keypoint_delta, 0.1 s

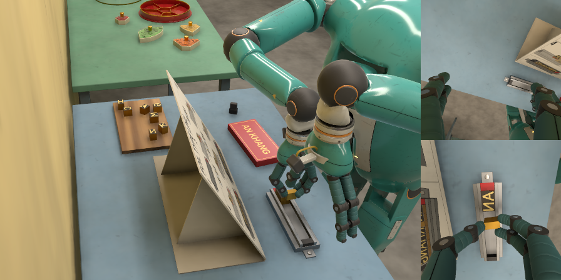R 214 765 915, 1 100 1, 97 -1 25, 16, tips 0 -17 145, 12 19 147, -12 13 145. L 204 582 658, 0 100 0, -50 0 86, 126, tips 0 75 145, 12 -74 147, -12 -74 147. Base. Camera 836, 2 57 82, 100 -3 0

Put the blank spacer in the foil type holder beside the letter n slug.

R500510498514500502485501494t500507497i500488496m500500499 L500500500 B500500500
